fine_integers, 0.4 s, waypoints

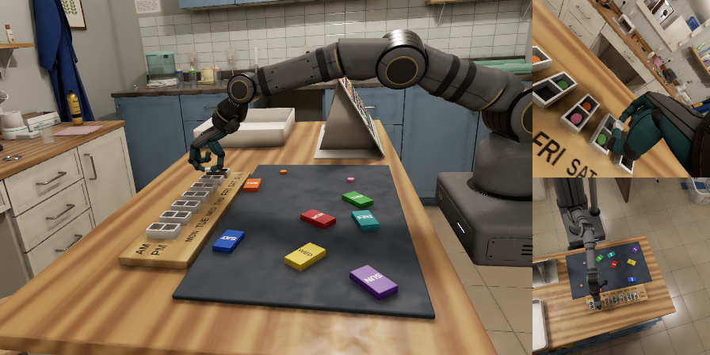R 709 2 43, -1 -1 -100, 99 -10 -1, 6, tips 14 25 91, 15 50 92, 6 37 57. Base. Camera 418 822 332, 17 -92 -34, -99 -16 -6
70857,234,4252,23336,21018,-135,591,1433,2477,9082,1508,4964,9187,551,3691,5736,0,0,0

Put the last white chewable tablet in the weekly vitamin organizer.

71456,562,3696,23192,21215,14,277,1437,2691,9008,1503,4717,9085,546,3692,5727,0,-20,0
